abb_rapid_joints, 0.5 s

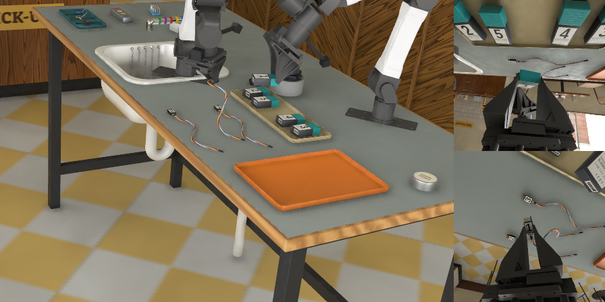R joints 27 19 88 80 85 36, 302 -130 107, -14 2 -99, 15 99 0, 15. L joints 60 -13 122 34 93 2, 226 23 116, 34 -49 -80, 84 55 2, 38. Camera 2092 467 783, -87 -26 -43, -33 94 10
T_ROB_R: MoveAbsJ [27.4,18.5,88.0,79.9,85.3,35.9], vmax, fine, tool0;
T_ROB_R: g_MoveTo 15.1;
T_ROB_L: MoveAbsJ [60.4,-12.7,121.9,34.4,93.1,2.1], vmax, fine, tool0;
T_ROB_L: g_MoveTo 38.1;

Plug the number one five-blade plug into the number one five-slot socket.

T_ROB_R: MoveAbsJ [23.7,15.0,91.1,79.7,80.3,51.9], vmax, fine, tool0;
T_ROB_R: g_MoveTo 5.0;
T_ROB_L: MoveAbsJ [58.1,-12.3,120.8,34.4,89.5,-3.1], vmax, fine, tool0;
T_ROB_L: g_MoveTo 28.1;
